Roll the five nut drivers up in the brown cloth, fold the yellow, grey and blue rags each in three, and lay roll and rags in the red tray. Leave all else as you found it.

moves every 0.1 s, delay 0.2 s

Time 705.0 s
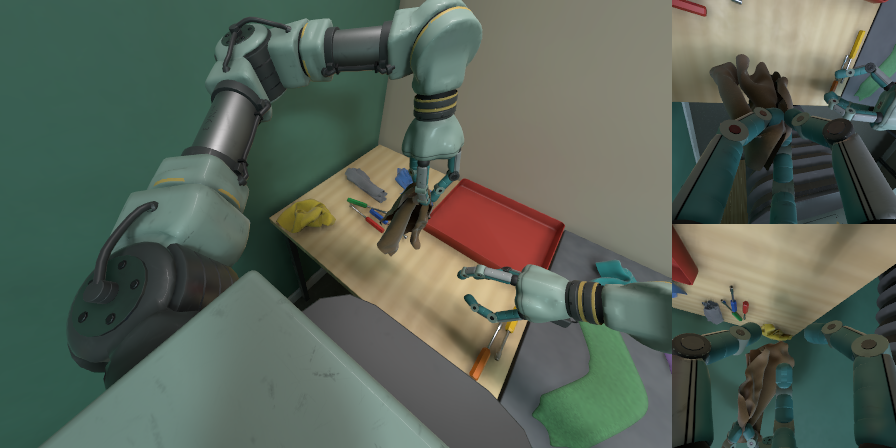C550 R570610305447569549424486437044t500468645i525515645m475514645e634574214 L544575334519596482598480498001t500509648i508496648m493495648e464529358

R486496515517489495500
R485496515517489495500
R485496515517490495500
R485497515517490496500
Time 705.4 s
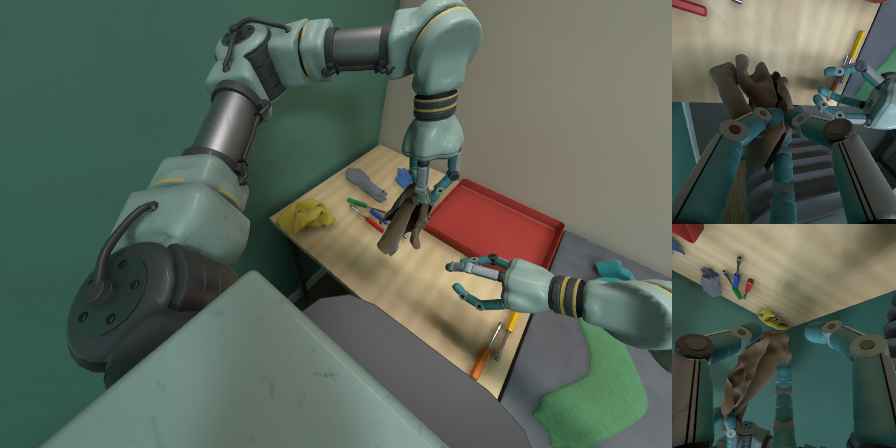C550 R565609310443561555433504426048t500468647i527516647m472516646e632578217 L544575334519596482598480498001t500509648i508496648m493495648e464529358

R485496515517489496500
R486496515517489495500
R486496515516490495500
R487497514515491496500
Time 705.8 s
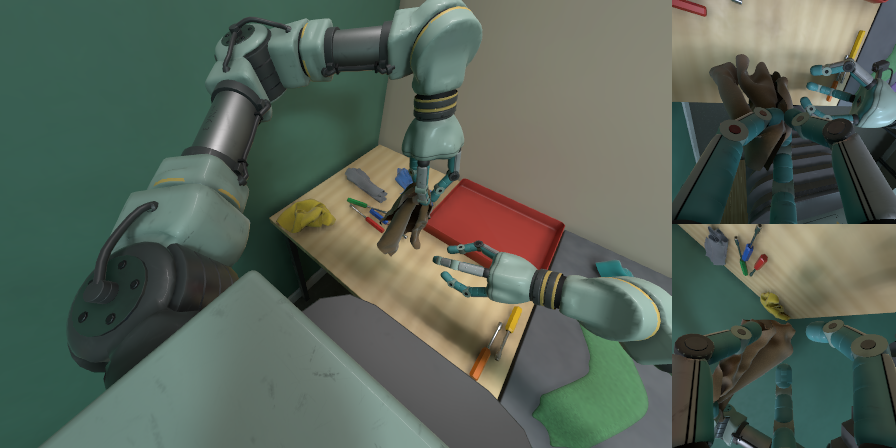C550 R560608316439552559444523421049t500467647i528516647m472516647e630582220 L544575334519596482598480498001t500509648i508496648m493495648e464529358

R489497511512492497500
R492498507509494498500
R495498503505497499500
hold
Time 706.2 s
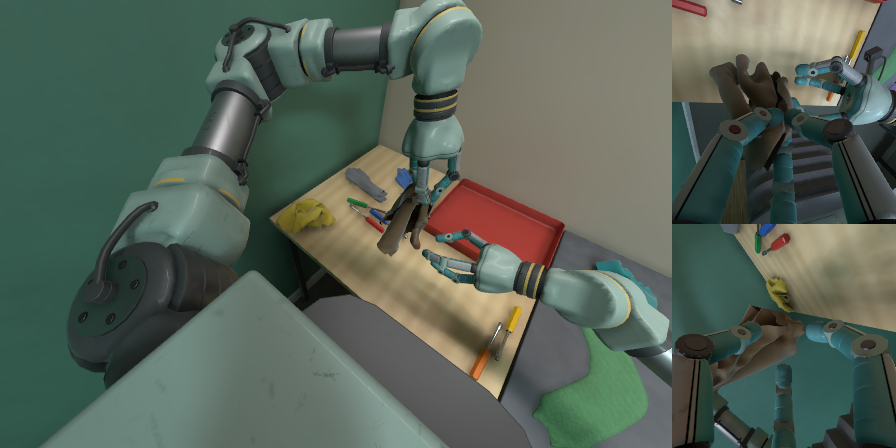C550 R555607322434544560455541421049t500467647i528516647m472516647e628586224 L544575334519596482598480498001t500509648i508496648m493495648e464529358

hold
hold
R497500502e500505506
R494502504
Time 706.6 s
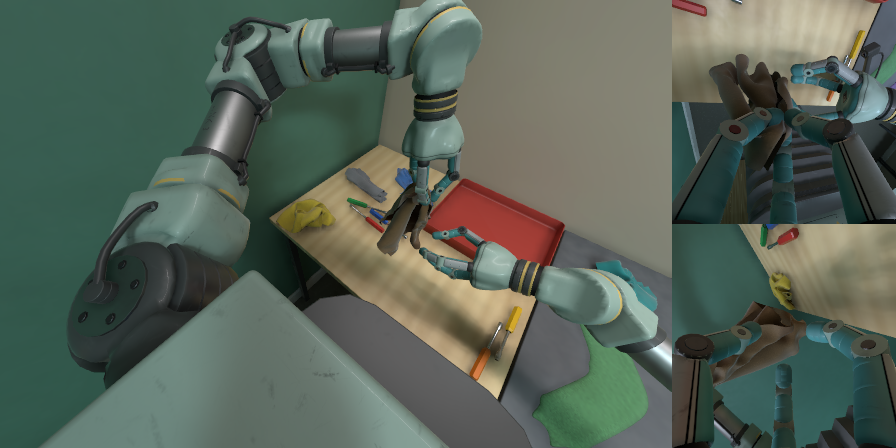C550 R554607323432542560458545421049t500467647i528516647m472516647e627587225 L544575333519596482598480498001t500509648i508496648m493495648e464529358

R491504507
R490503508
R489505509
R489506508
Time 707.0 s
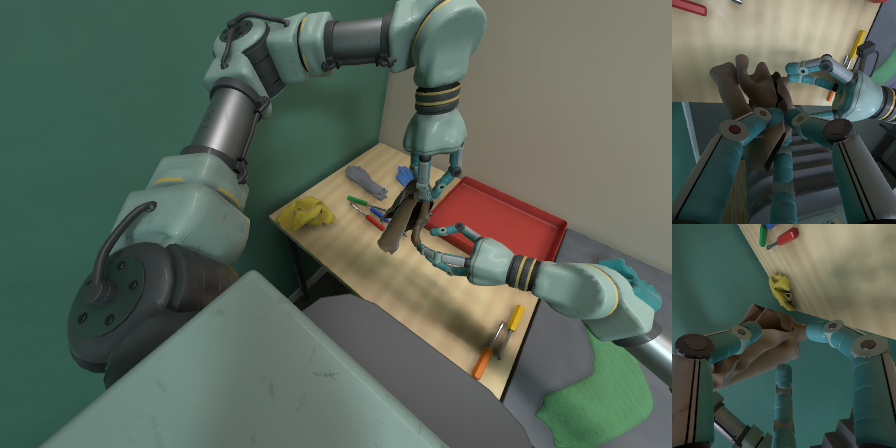C551 R554606321433542562456545422049t500467647i528516647m472516647e627587222 L546574330519596482598480497001t500509648i508496648m493495648e466528355

R489505508
R491504506
R494502504
hold
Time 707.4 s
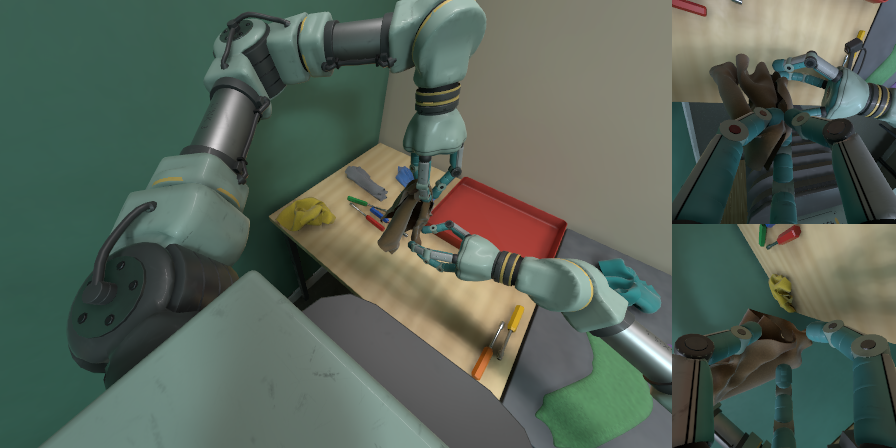C551 R551609324433542562456545422049t500467647i528516647m472516647e625589226 L546574330519596482598480497001t500509648i508496648m493495648e467528355

hold
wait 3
R500498498
hold
hold
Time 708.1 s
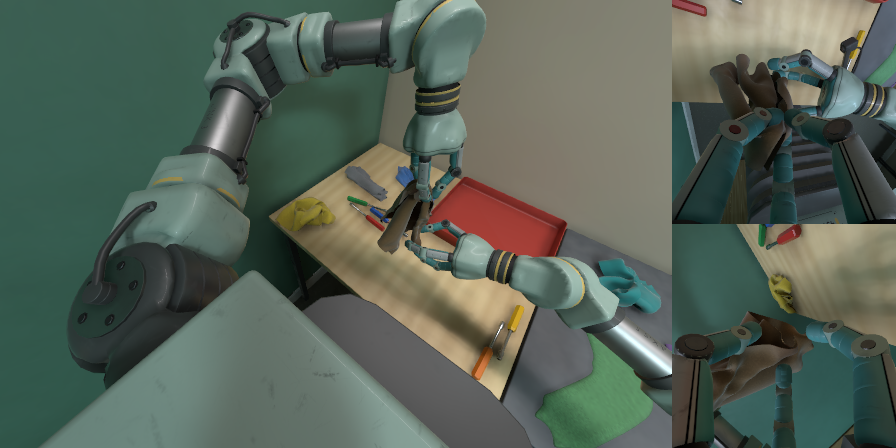C551 R550609325433542562456545422049t500467647i528516647m472516647e624589228 L546574330519596482598480497001t500509648i508496648m493495648e467528355

hold
Rt500505500i496498500m504498500
Rt500506500i495497500
Rt500506500m505498500
Rt500506500i495497500m505497500
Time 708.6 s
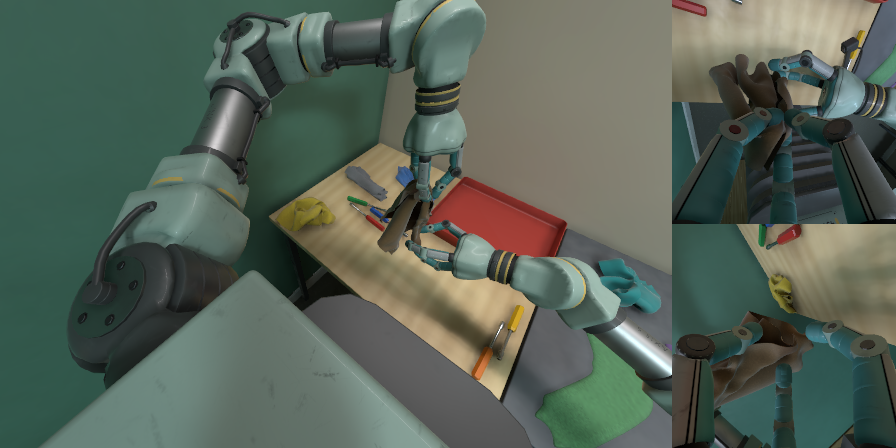C551 R550609325433542562456545422045t500470647i527516647m473515647e624589228 L546574330519596482598480497001t500509648i508496648m493495648e467528355

Rt500506500i495497500m504497500
Rt500506500i495497500m504497500
Rt500506500i495497500m505497500
Rt500506500i495497500m505498500
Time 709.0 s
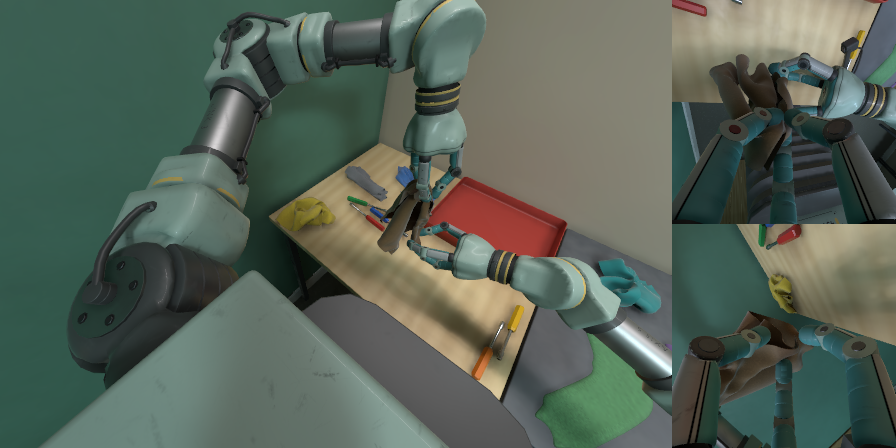C551 R550609325433542562456545422032t500477647i521512647m478512647e624589228 L546574330519596482598480497001t500509648i508496648m493495648e467528355

Rt500506500i495497500m505498500
Rt500506500i495497500m505497500
Rt500506500i495497500m505497500
Rt500506500i495497500m505497500
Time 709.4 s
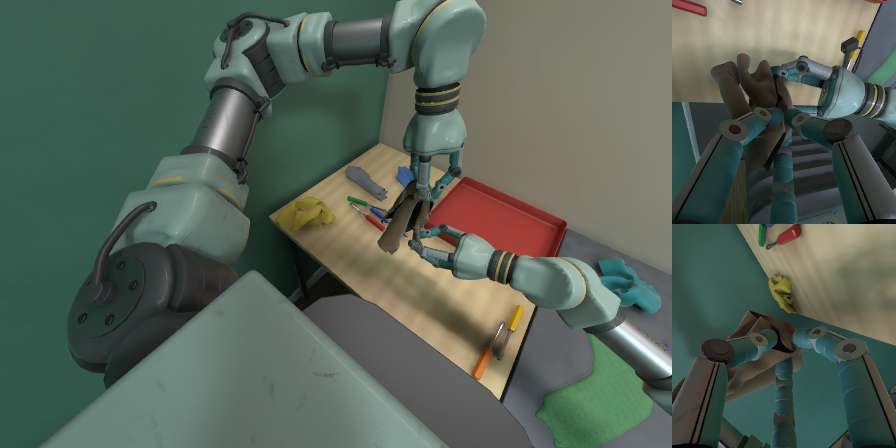C551 R550609325433542562456545422019t500485647i515509647m483510647e624589228 L546574330519596482598480497001t500509648i508496648m493495648e467528355

Rt500506500i495497500m505497500
Rt500506499i495497499m505497499
Rt500506499i495497499m505497499
Rt500507499i494497499m505497499
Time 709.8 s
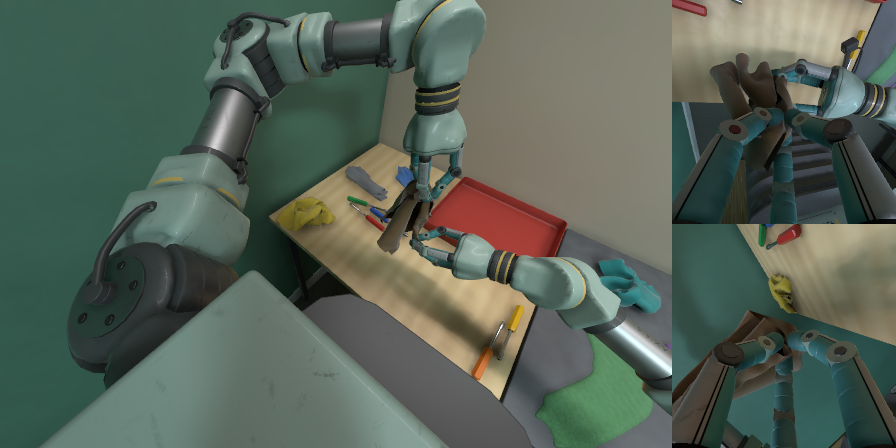C551 R550609325433542562456545422006t500492647i510506647m489506647e624589228 L546574330519596482598480497001t500509648i508496648m493495648e467528355

Ri494496499
Rt500502498i498498498m506496499
Rt500506497i495496497m504497498
Rt500510495i490493494m509495495
Rt500514494i485491492m513493492
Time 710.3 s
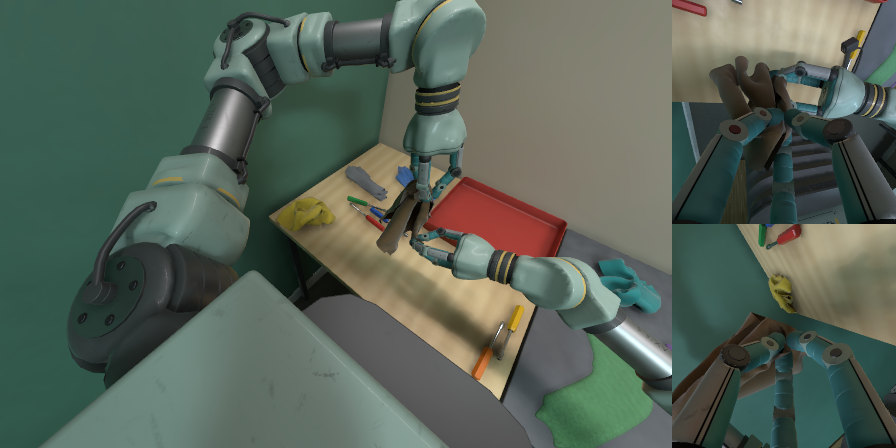C551 R550609325433542562456545422004t500492648i510506648m490505648e624589228 L546574330519596482598480497001t500509648i508496648m493495648e467528355

Rt500515492i483489490m515491490
hold
hold
hold
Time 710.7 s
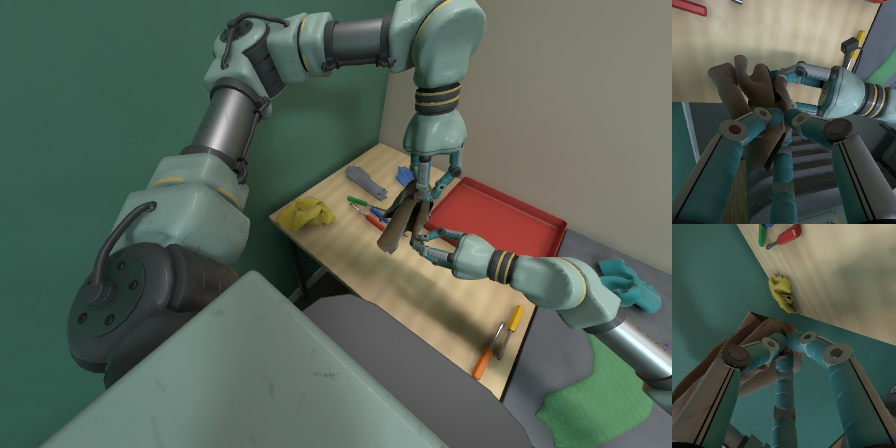C551 R550609325433542562456545422002t500494648i509506648m491506648e624589228 L546574330519596482598480497001t500509648i508496648m493495648e467528355

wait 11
R502496496500500498500 L498501500499500499500
R506492492499499497500 L497503501498500498500
R511487487498499495500 L495506503496500496500
R514484485497499494500 L494507503495500495500
R516481483497499493500 L494509504495500494500
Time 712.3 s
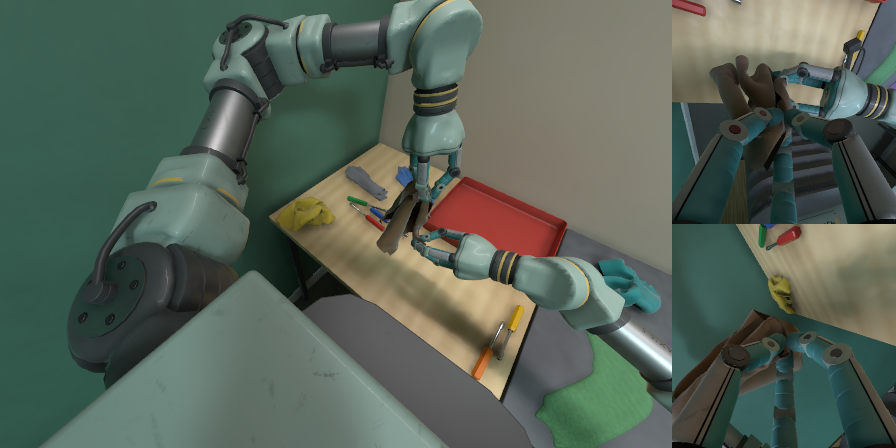C551 R551608324434544561457545422002t500494648i509506648m491506648e625588227 L545575330520596481598479497001t500509648i508496648m493495648e465529355

R516479483497499493500 L494510503494500493500
R515477484496498492500 L495512503494500493500
R513475486496498491500 L496513502494500494500
R510473488495497490500 L497514501495500495500
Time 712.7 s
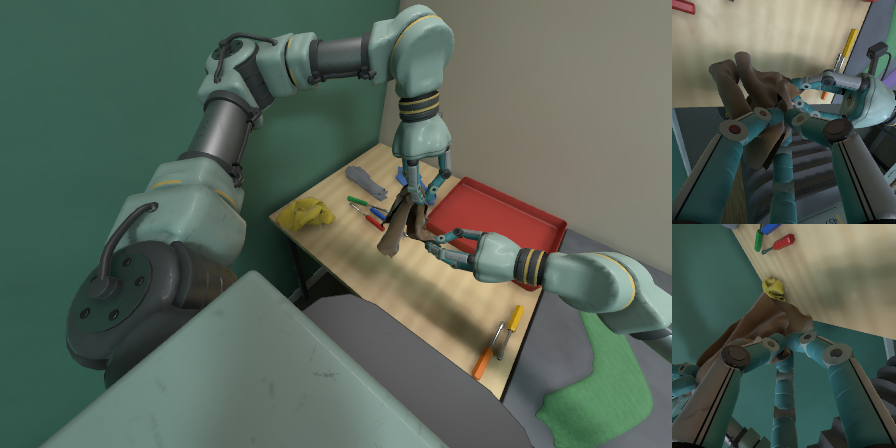C551 R556603318437551559462546420002t500494648i509506648m491506648e629580223 L544578331527593475596472498001t500509647i508496648m493495648e460535357

R509472489495497490500 L498516500495500495500
R508471490495497489500 L499516500496500495500
R507472490496497489500 L499515499496500495500
R505476492496497491500 L499512499496500496500
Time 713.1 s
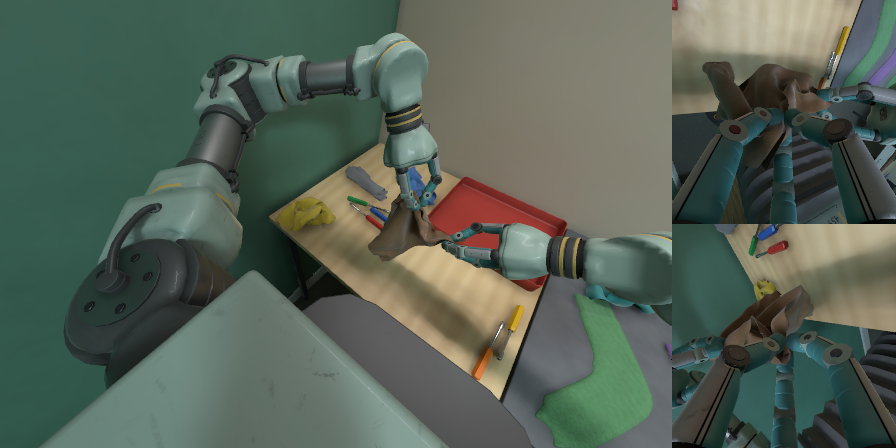C551 R561594314442561554469545416002t500494648i509506648m491506648e632568223 L543583332533589469594465501001t500509647i508496648m493495648e454542357

R504482494497498494500 L499509499497499497500
R502490496
L500501499500500499500
R500498498
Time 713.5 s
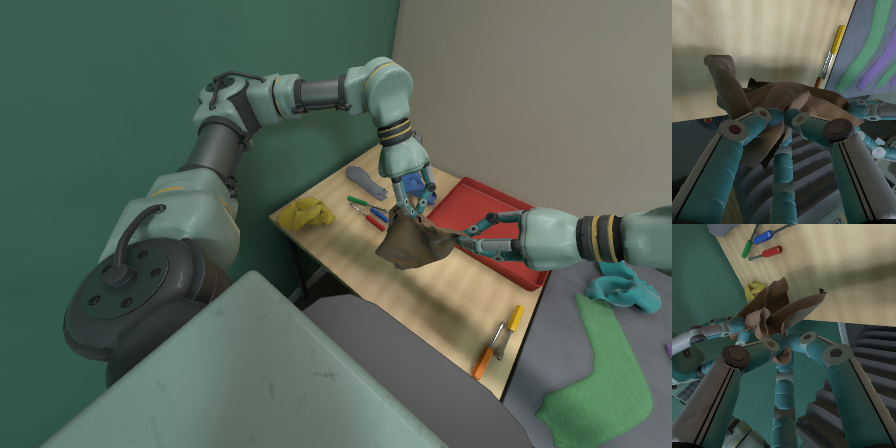C551 R564586311448570549477544413002t500494648i508506648m491506648e633557225 L543588332538585464592461503001t500509647i508496648m493494648e451548357

Ri484489490
hold
hold
hold
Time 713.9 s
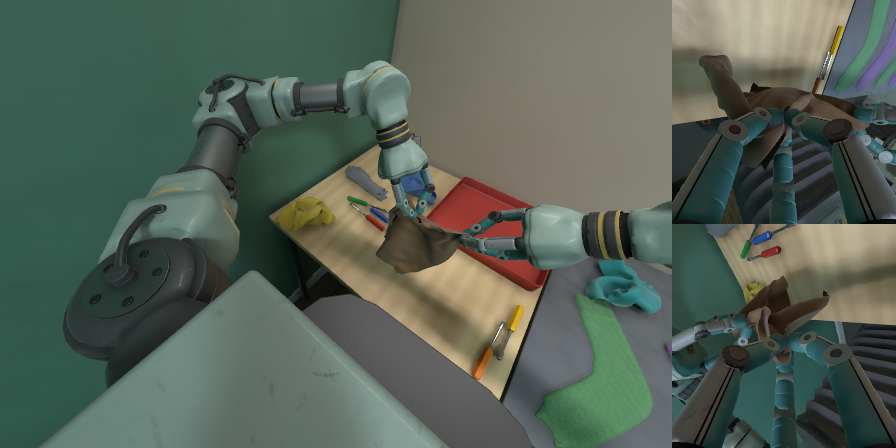C551 R564585311448571548478544413002t500494648i508506648m491506648e633556225 L543589332538585464592460503001t500509647i508496648m493495648e451548357

L500498498
hold
hold
L500499498
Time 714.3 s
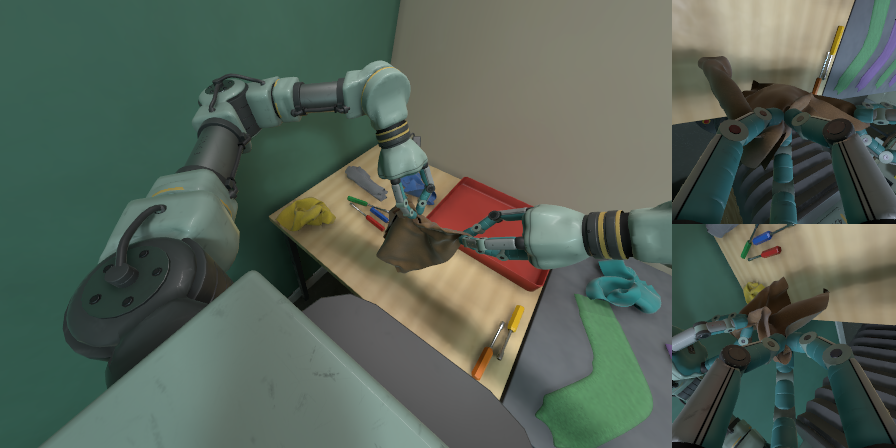C551 R564585311448571548478544413002t500494648i508507648m491506648e633556225 L543589332538585464592460503001t500509647i508496648m493494648e451548357

hold
hold
hold
hold
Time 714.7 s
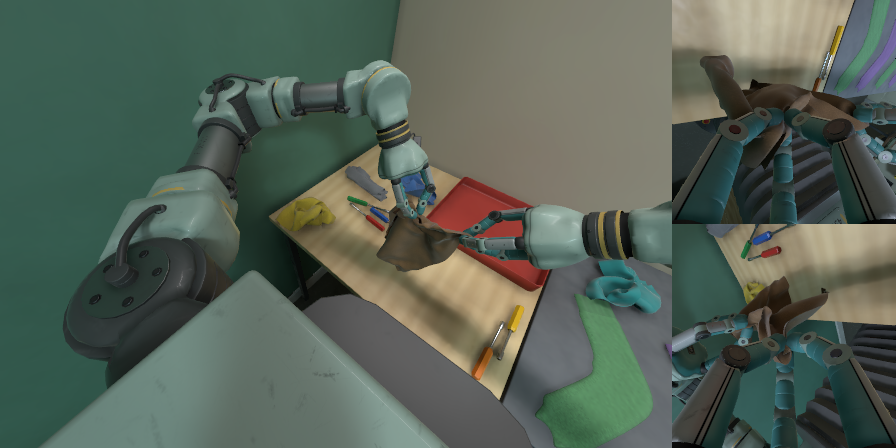C551 R564585311448571548478544413002t500494648i508507648m491507648e633556225 L543589332538585464592460503001t500509647i508496648m493494648e451548357

hold
hold
hold
hold
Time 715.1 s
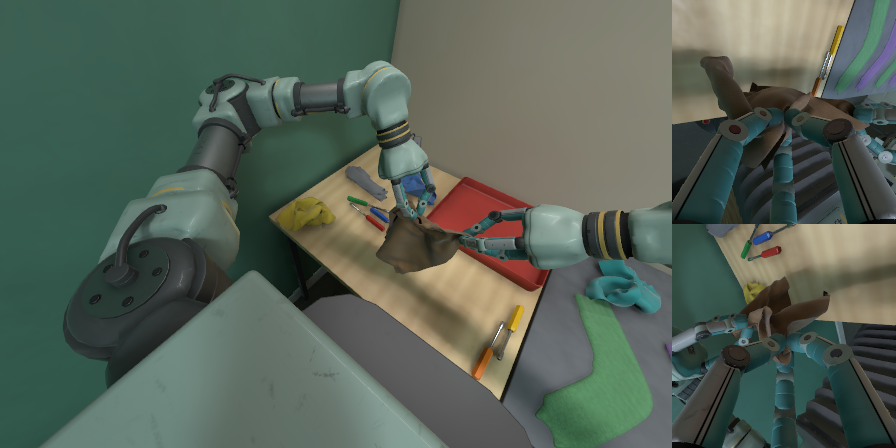C551 R564585311448571548478544413002t500494648i508507648m491507648e633556225 L543589332538585464592460503001t500509647i508496648m493494648e451548357

hold
Lt500483489i478513482m522515482
Lt500504497i499500494m501502494
Lt500520499i520488498m479490498
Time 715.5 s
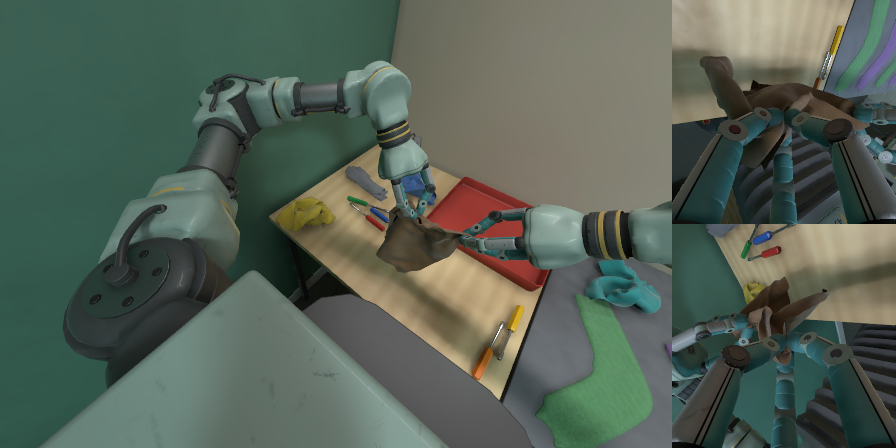C551 R564585311448571548478544413002t500494648i508507648m491507648e633556225 L543589332538585464592460503001t500509647i508496648m493494648e451548357

Lt500526500i525485499m474486499
Lt500527501i526485501m473485501
Lt500514500i514492501m486492501
Lt500505500i505497500m495497500
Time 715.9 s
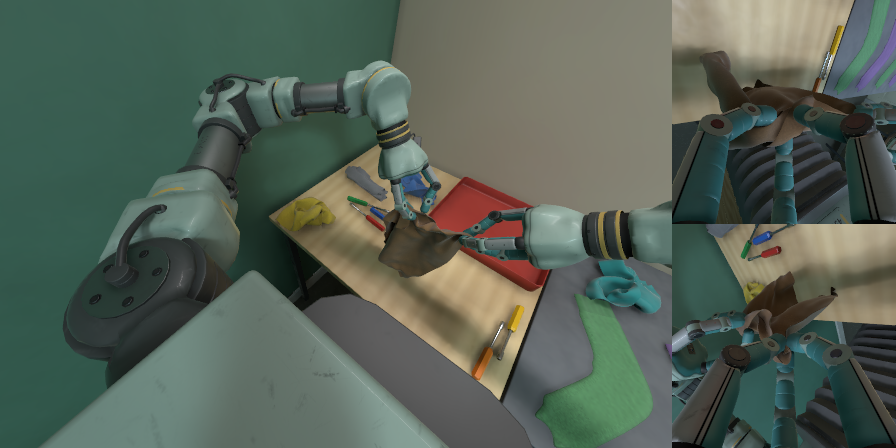C551 R564585311448571548478544413002t500494648i508507648m492507647e633556225 L543589332538585464592460503031t500525646i520488646m480489646e451548357

hold
hold
hold
hold
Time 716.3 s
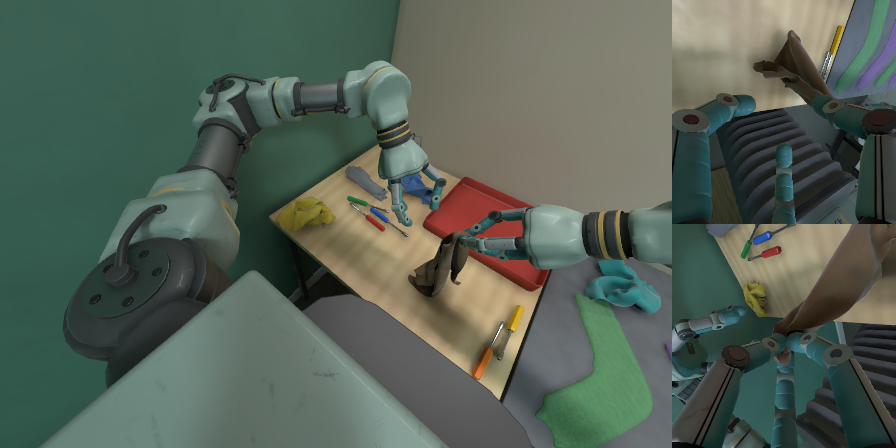C551 R564585311448571548478544413002t500494648i508507648m492507647e633556225 L543589332538585464592460503061t500538647i533481646m467481646e451548357

hold
hold
hold
hold
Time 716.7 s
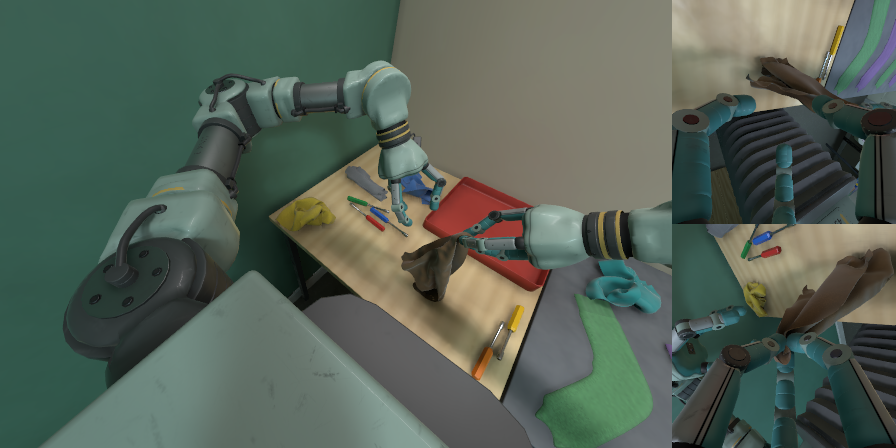C551 R564585311448571548478544413002t500494648i508507648m492507647e633556225 L543589332538585464592460503061t500538647i533481646m467481646e451548357

hold
hold
hold
hold
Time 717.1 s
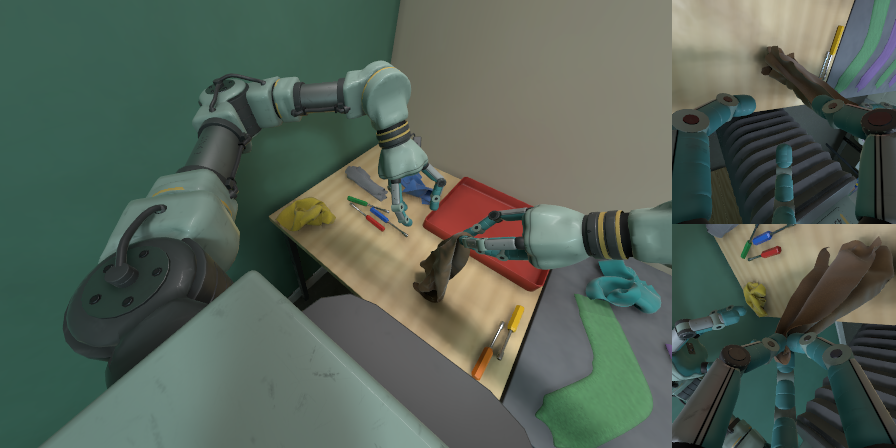C551 R564585311448571548478544413002t500494648i508507648m492507647e633556225 L543589332538585464592460503061t500538647i533481646m467481646e451548357

hold
hold
hold
hold
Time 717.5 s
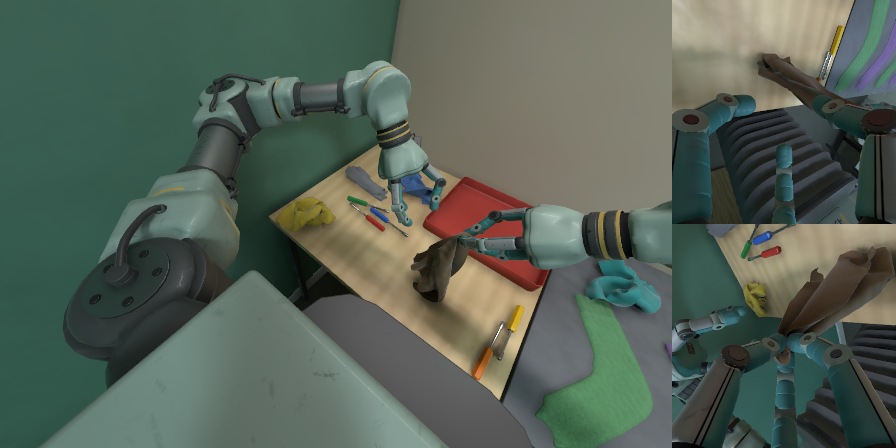C551 R564585311448571548478544413002t500494648i508507648m492507647e633556225 L543589332538585464592460503061t500538647i533481646m467481646e451548357

hold
hold
R501495498499499498500 L498499501
R502490497498498496500 L495499503499500499500
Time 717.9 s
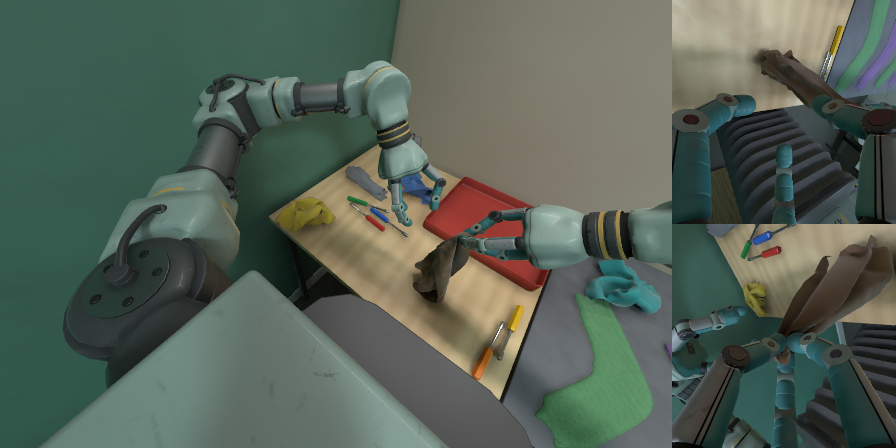C551 R564585311448571548478544413002t500494648i508507648m492507647e633556225 L543589332538585464592460503061t500538647i533481646m467481646e451548357

R503483496497497493500 L492500506498500498500
R503479495496496492500 L489501508498500498500
R503475495496496490500 L488501509498500498500
R504474494496496490500 L488501509498500497500
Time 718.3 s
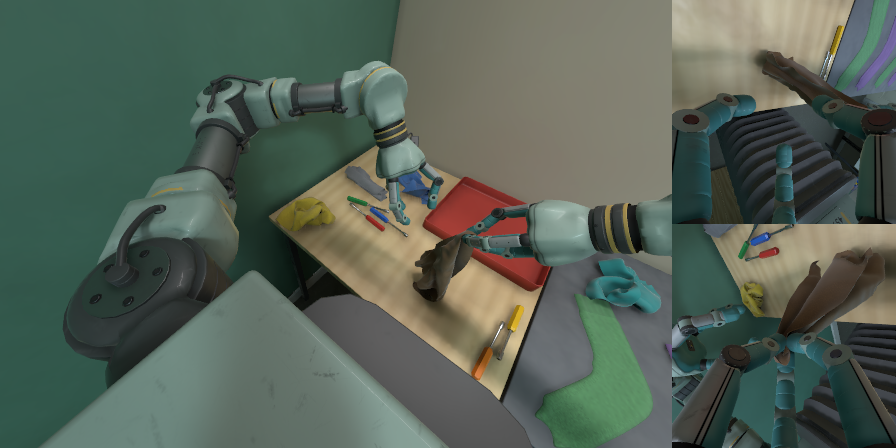C551 R565583310450574546481543412002t500494648i508507648m492507647e633552226 L542589333539584463591459503061t500538647i533481646m467481646e449549357

R504474494496496490500 L489503509497500496500
R504474495496495491500 L490505508496500496500
R503475495496495491500 L491507507495500495500
R502474496496495491500 L492509506495500495500
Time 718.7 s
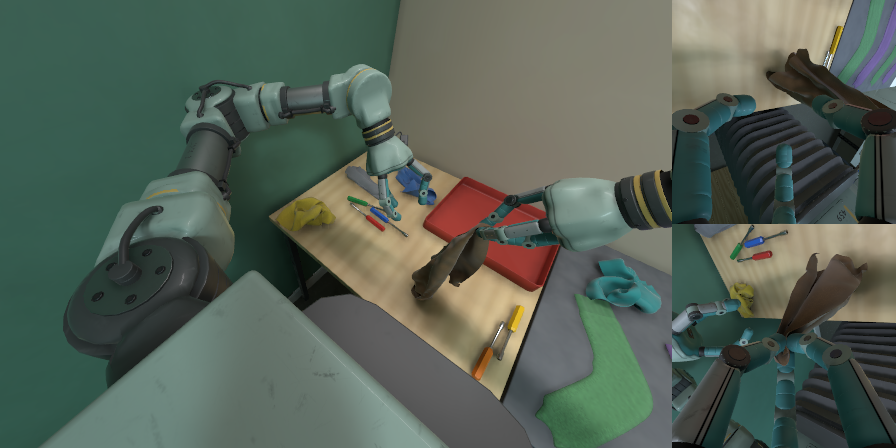C551 R567574308458581540491540409002t500494648i508507648m492507647e632541229 L538590337542582461590456504061t500538647i533481646m467481646e443551356

R501474497496495491500 L493512505494500494500
R501474497496495492500 L494513505493500493500
R501475497496495492500 L494515504493500492500
R501475497496495493500 L495515504493500492500
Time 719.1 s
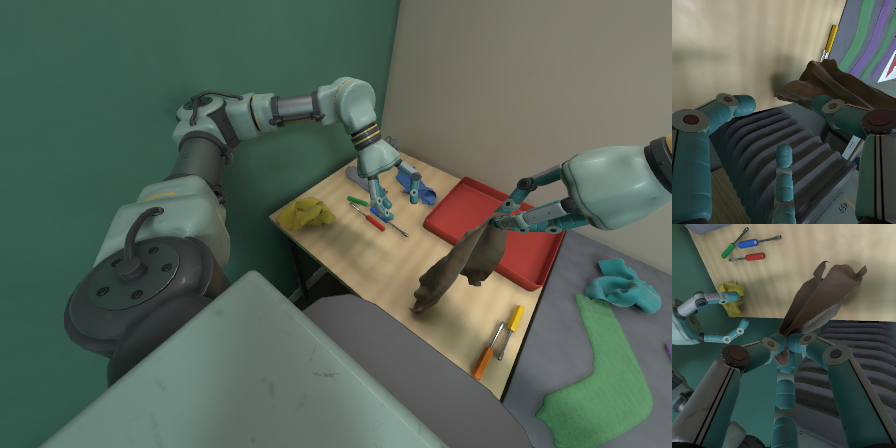C551 R568565307465587533501536407002t500494648i507507648m492507647e628529232 L535593339547576456587451507061t500538647i533481646m467481646e438555355

R500479498497496494500 L496512502494499493500
R500484498498497495500 L497509501495499495500
R501491498
hold
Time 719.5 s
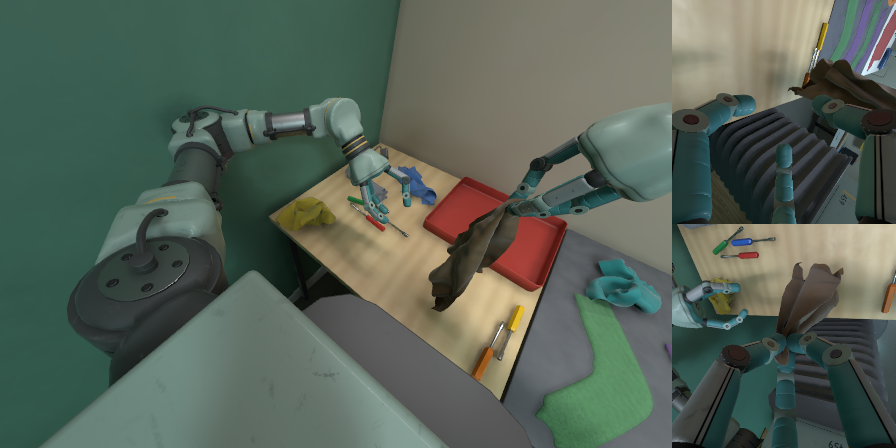C551 R568557307471592527510531405002t500494648i507507648m492507647e624520234 L533599341554567449582443512061t500538647i533481646m467481646e433561353

R501498498
hold
hold
hold
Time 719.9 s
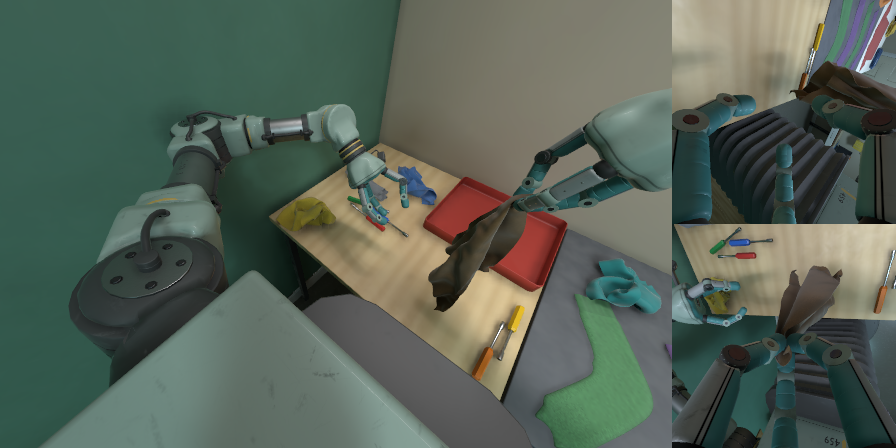C551 R569555306473593526512530405002t500494648i507507648m492507647e623518234 L533600341556565448580442514061t500538647i533481646m467481646e432562352

hold
hold
hold
hold
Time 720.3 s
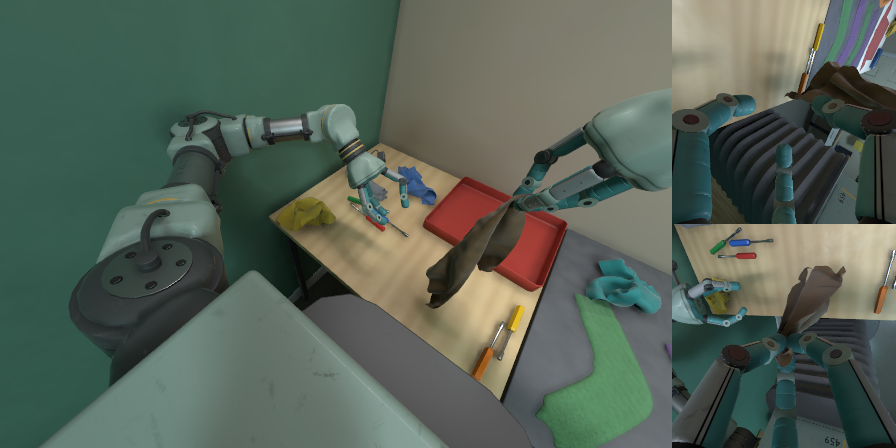C551 R569555306473593526512530405002t500494648i508507648m492507647e623517235 L533600341556565448580442514061t500538647i533481646m467481646e432562352

hold
hold
hold
hold
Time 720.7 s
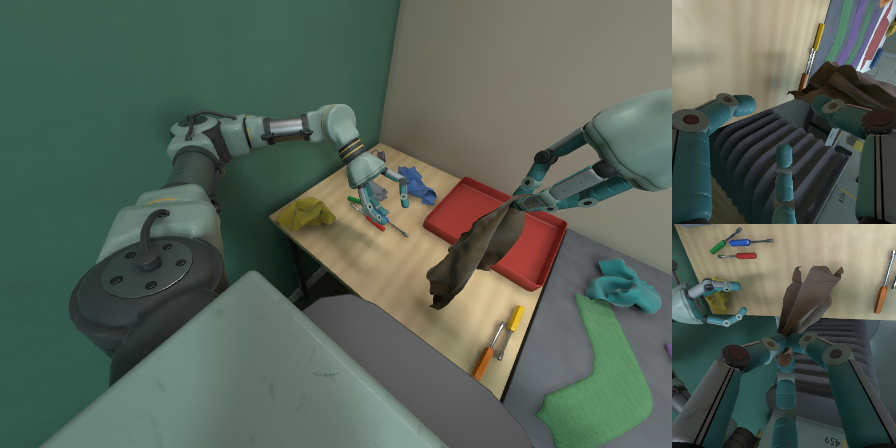C551 R569555306473593526512530405002t500494648i508507648m492507647e623517235 L533600341556565448580442514061t500538647i533481646m467481646e432562352

hold
hold
hold
hold
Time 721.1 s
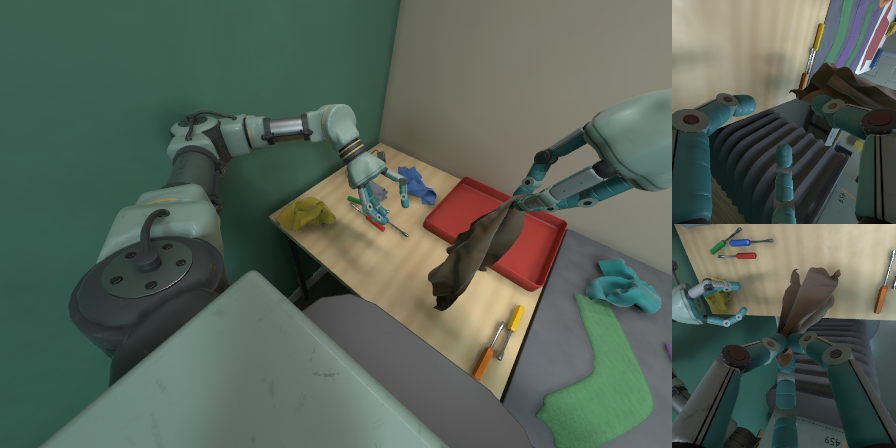C551 R569555306473593526512530405002t500494648i508507648m492507647e623517235 L533600341556565448580442514061t500538647i533481646m467481646e432562352

hold
hold
hold
hold
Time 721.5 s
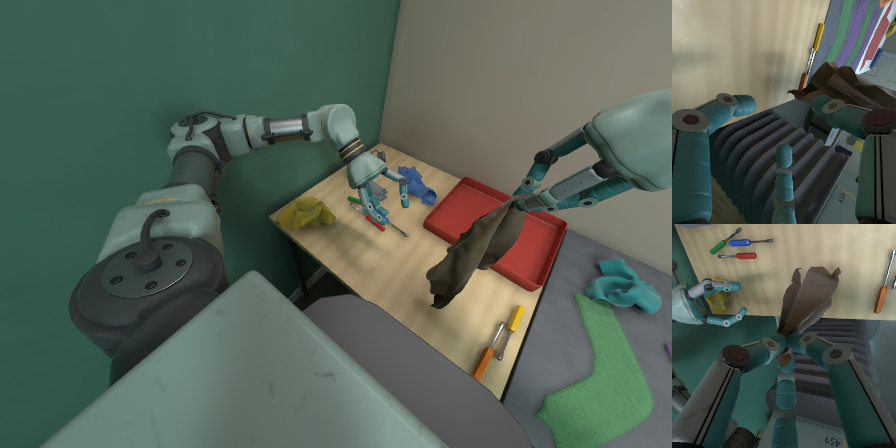C551 R569555306473593526512530405002t500494648i508507648m492507647e623517235 L533600341556565448580442514061t500538647i533481646m467481646e432562352

hold
hold
hold
hold
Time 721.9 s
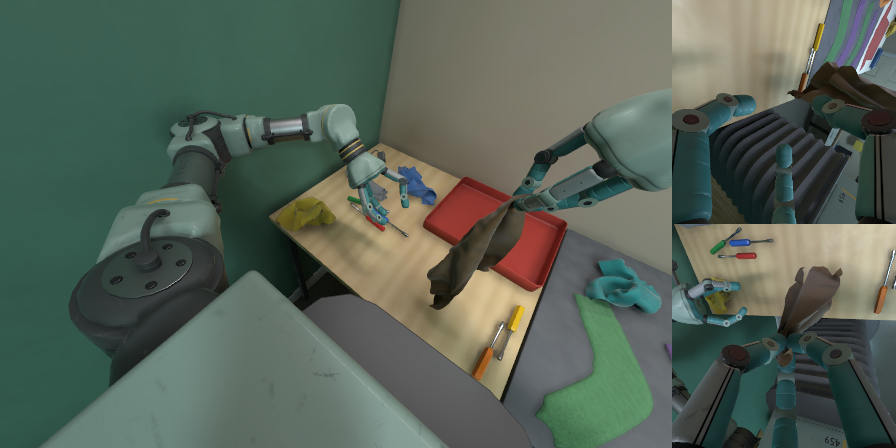C551 R569555306473593526512530405002t500494648i508507648m493507647e623517235 L533600341556565448580442514061t500538647i533481646m467481646e432562352

hold
hold
hold
hold
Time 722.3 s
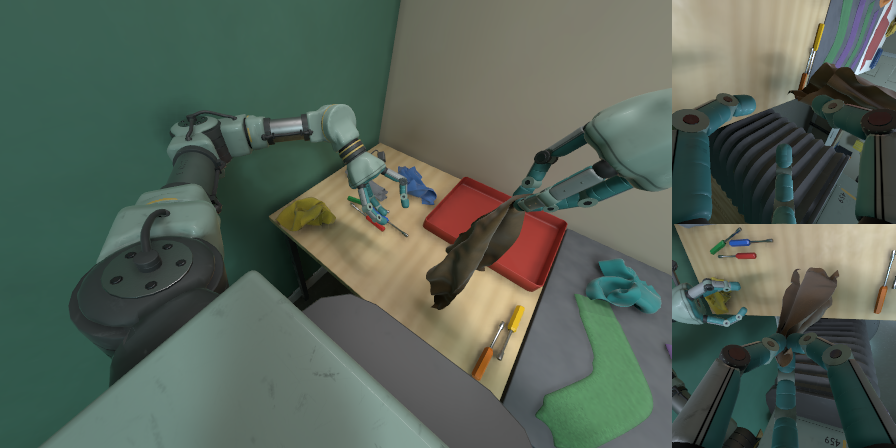C551 R569555306473593526512530405002t500494648i508507648m493507647e623517235 L533600341556565448580442514061t500538647i533481646m467481646e432562352

hold
hold
hold
hold
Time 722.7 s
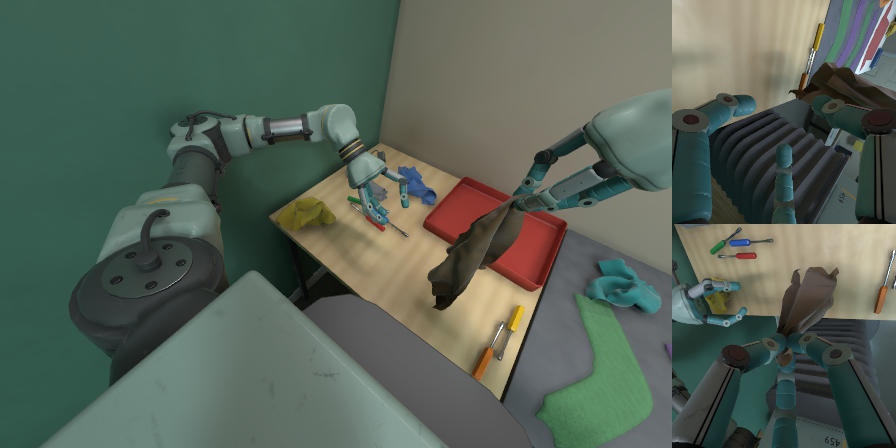C551 R569555306473593526512530405002t500494648i508507648m493507647e623517235 L533600341556565448580442514061t500538647i533481646m467481646e432562352

hold
hold
hold
hold
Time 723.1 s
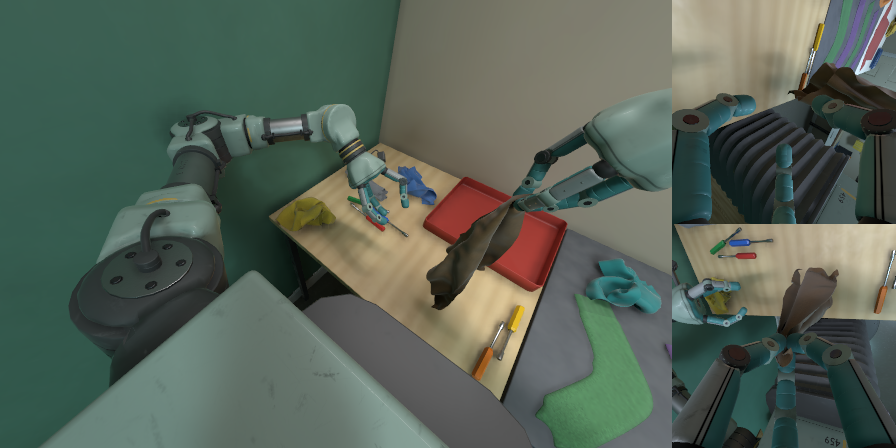C551 R569555306473593526512530405002t500494648i508507648m493507647e623517235 L533600341556565448580442514061t500538647i533481646m467481646e432562352

hold
hold
hold
hold
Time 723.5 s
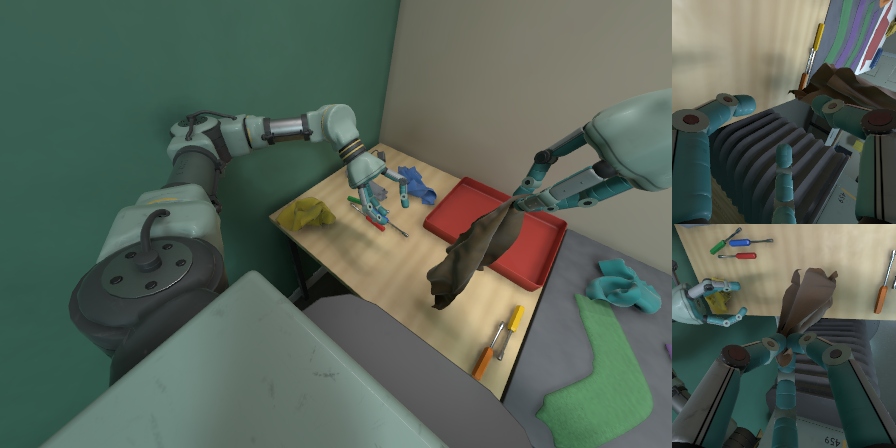C551 R569555306473593526512530405002t500494648i508507648m493507647e623517235 L533600341556565448580442514061t500538647i533481646m467481646e432562352

hold
hold
hold
hold
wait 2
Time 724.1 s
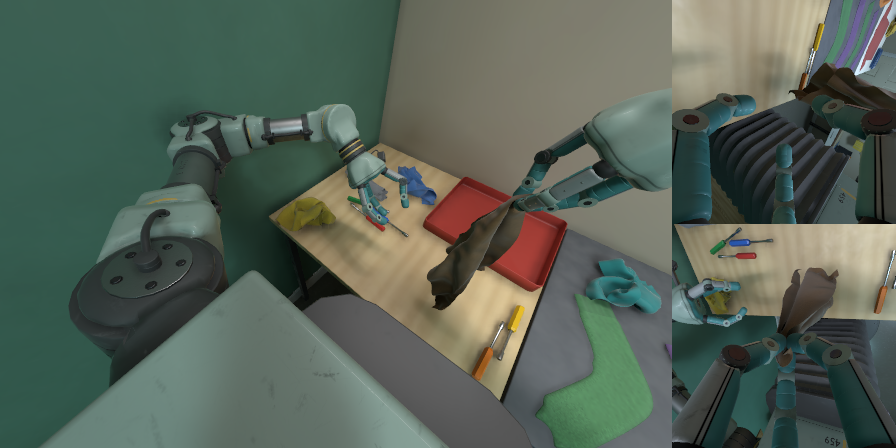C551 R569555306473593526512530405002t500494648i508507648m493507647e623517235 L533600341556565448580442514061t500538647i533481646m467481646e432562352

hold
hold
hold
hold
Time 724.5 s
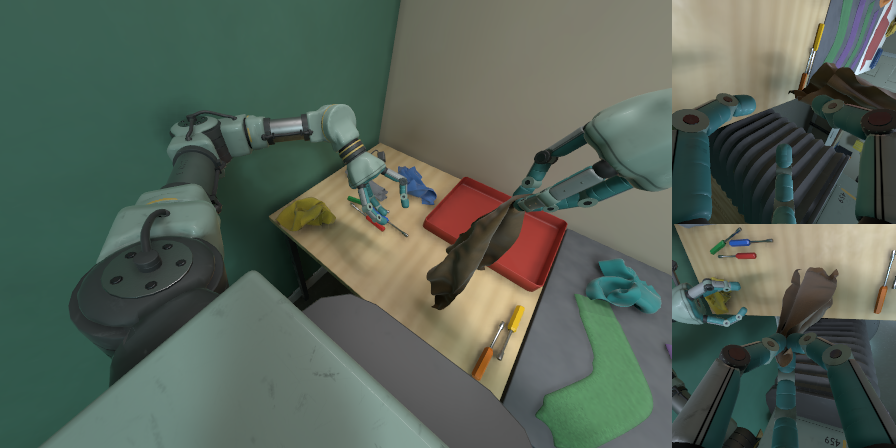C551 R569555306473593526512530405002t500494648i508507648m493507647e623517235 L533600341556565448580442514061t500538647i533481646m467481646e432562352

hold
hold
hold
hold
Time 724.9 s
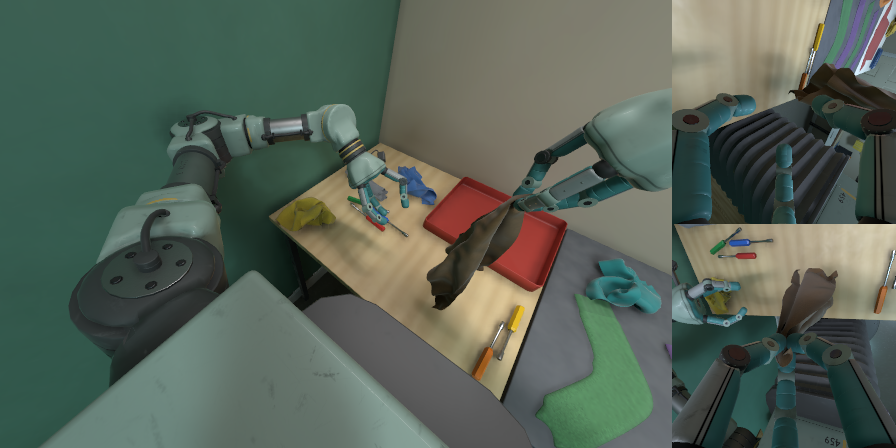C551 R569555306473593526512530405002t500494648i508507648m493507647e623517235 L533600341556565448580442514061t500538647i533481646m467481646e432562352

hold
hold
hold
hold
